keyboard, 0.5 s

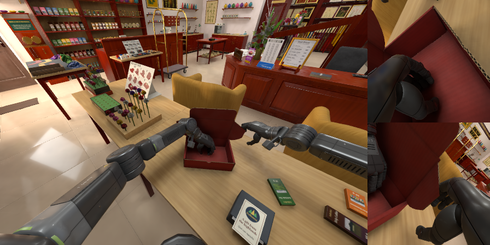R 306 451 424, -12 95 30, -38 -32 87, 47, tips 15 16 124, 20 78 126, 4 78 126, -13 78 121, -28 80 109. L 120 583 429, 0 100 0, -100 0 4, 27, tips 15 -27 123, 21 -68 125, 4 -69 125, -13 -70 122, -28 -72 109. Base. Head 2 38. Camera 1400, 0 64 77, 100 0 0

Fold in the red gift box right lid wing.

R> a40 f8 s10 i14 e10 j4 L> x2 thumb 0 1 0
